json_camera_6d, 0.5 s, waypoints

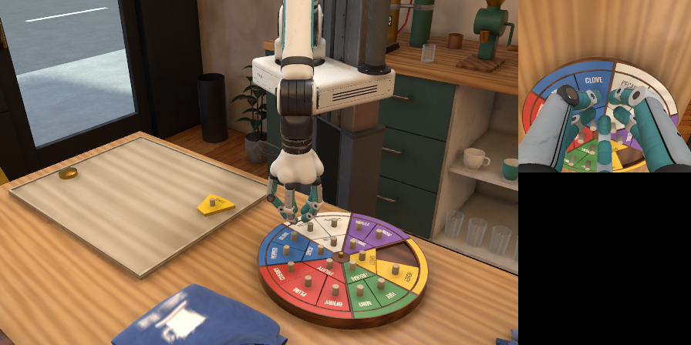R 79 84 1008, 4 88 47, 100 -1 -6, 24, tips 0 -20 146, 19 -6 146, 12 16 146, -12 16 147, -19 -6 147. Base. Camera 637, -3 -88 -47
{"arm": {"position": [0.079, 0.084, 1.008], "rotation": [0.045, -0.468, 0.882, 0.998, -0.011, -0.057], "gripper": 0.024, "thumb": [0.000, -0.020, 0.146], "index": [0.019, -0.006, 0.146], "middle": [0.012, 0.016, 0.146], "ring": [-0.012, 0.016, 0.147], "little": [-0.019, -0.006, 0.147]}, "base": [0.000, 0.000, 0.000]}

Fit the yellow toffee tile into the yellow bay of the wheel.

{"arm": {"position": [-0.085, 0.038, 1.119], "rotation": [0.058, -0.474, 0.879, 0.998, 0.000, -0.066], "gripper": 0.025, "thumb": [0.000, -0.020, 0.146], "index": [0.019, -0.006, 0.146], "middle": [0.012, 0.016, 0.146], "ring": [-0.012, 0.016, 0.147], "little": [-0.019, -0.006, 0.147]}, "base": [0.000, 0.000, 0.000]}
